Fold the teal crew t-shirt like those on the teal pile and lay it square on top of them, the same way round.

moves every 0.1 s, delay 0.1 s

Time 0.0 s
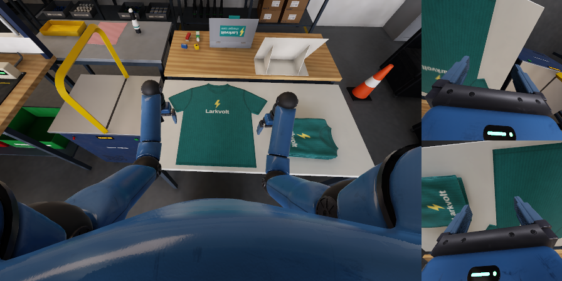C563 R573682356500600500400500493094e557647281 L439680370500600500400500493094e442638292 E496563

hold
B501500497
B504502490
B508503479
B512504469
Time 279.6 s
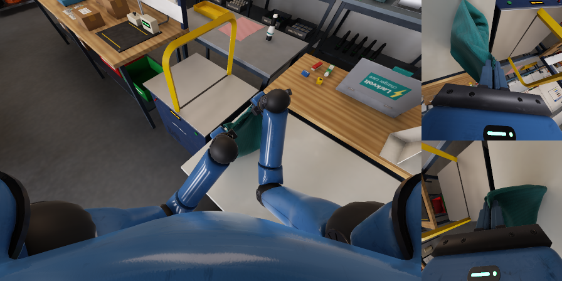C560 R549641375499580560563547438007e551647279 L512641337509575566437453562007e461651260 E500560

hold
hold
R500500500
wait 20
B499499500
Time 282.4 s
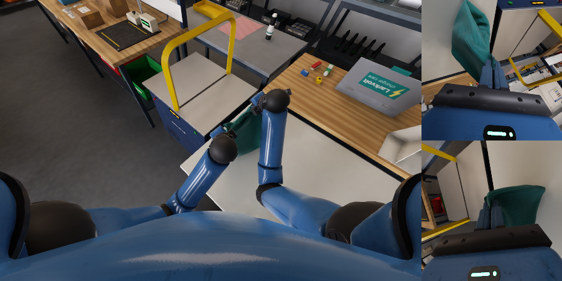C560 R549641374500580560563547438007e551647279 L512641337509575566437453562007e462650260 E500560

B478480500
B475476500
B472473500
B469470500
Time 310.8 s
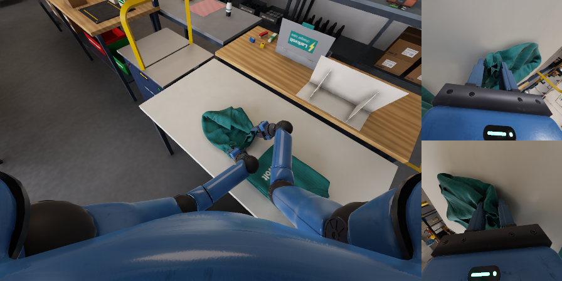C560 R563704383465582546558557442035e562646280 L527704347480579558442443558035e474646267 E500560

hold
hold
hold
hold
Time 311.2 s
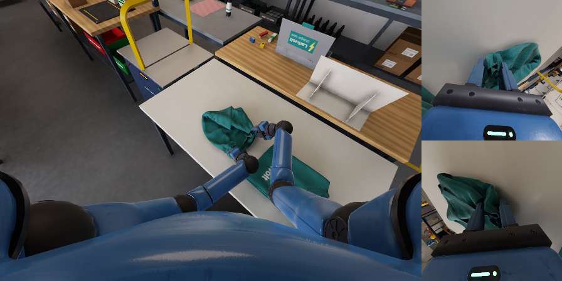C560 R563704383465582546558557442034e562646280 L527704347480579558442443558035e474646267 E500560

hold
hold
R501496499 L500496498
R502489496 L501489496
R503483495 L502484495
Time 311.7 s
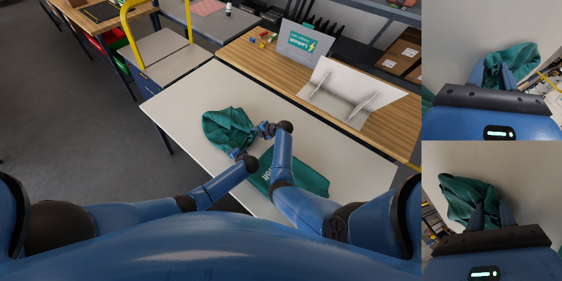C560 R563703383465582546558557442034e562646279 L527703346480579558442443558035e474646267 E500560

R503480495 L502481495
R503477495 L501479497
R503474496 L500476498
R502475497 L500477498
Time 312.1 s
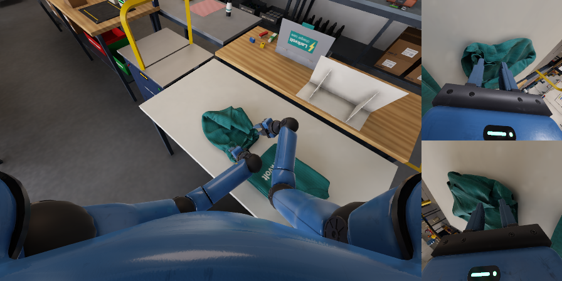C560 R565693381465582546558557442034e562647277 L528694344480579558442443558035e473646266 E500560

R502479497500500499500 L500480498500499500500
R502483496499500498500 L500483499498498498500
R502487494498500497500 L499487501496496496500
R500490492497500496500 L496490502495494495500
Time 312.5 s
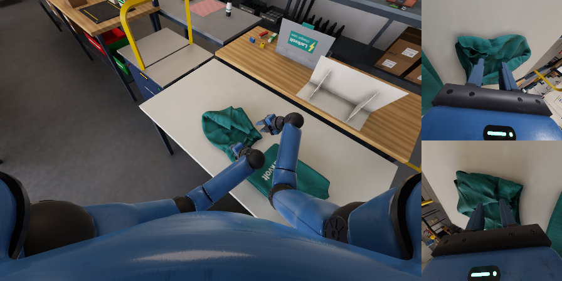C560 R566685379467583546559555442034e562648277 L528686344481581556439445558035e473646266 E500560

R498491489497500495500 L494490503494494495500
R496492487497500495500 L492490505494494495500
R495492485497500495500 L490491506494494495500
R494492482497500494500 L488492508494494495500
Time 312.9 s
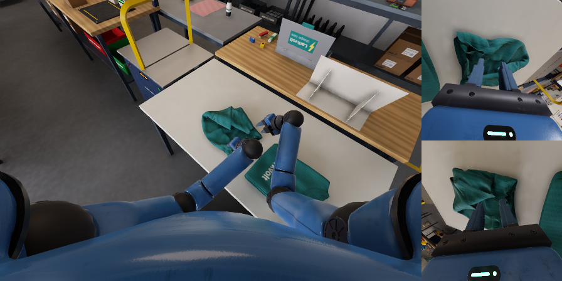C560 R565681374474587542563548439034e560648274 L525682345483587547430456556035e474645269 E500560

R491493480496500494500 L486492510494494495500
R489494478496501495500 L483493512494494494500
R488495476497500495500 L481493513494494494500
R487495474497500495500 L480494514494494495500
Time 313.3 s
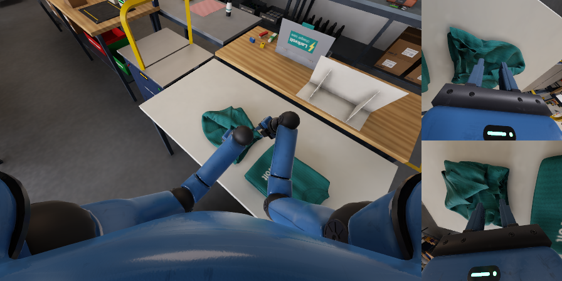C560 R561678364482591537566539436034e557650269 L518678350487592537422467553035e472645273 E500560

R486495473497500495500 L479494516495494495500
R485496472497500495500 L477495517495494495500
R483497471496500495500 L476496517494494495500
R483498470497500496500 L475497518495495496500
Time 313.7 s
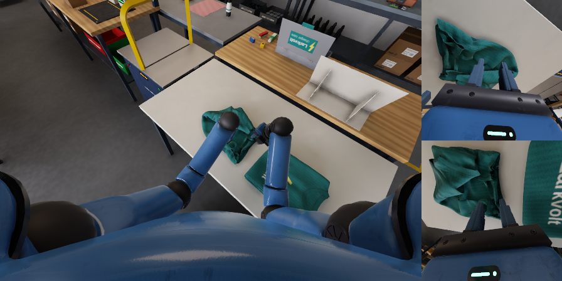C560 R555676352489594533569531435034e554652261 L508676358491596528415478548035e469644279 E500560

R483498470497500496500 L474497519495495496500
R482498470497500496500 L474497519495495496500
R482499470497500496500 L475498519496495496500
R483500471497500496500 L475499519496495496500
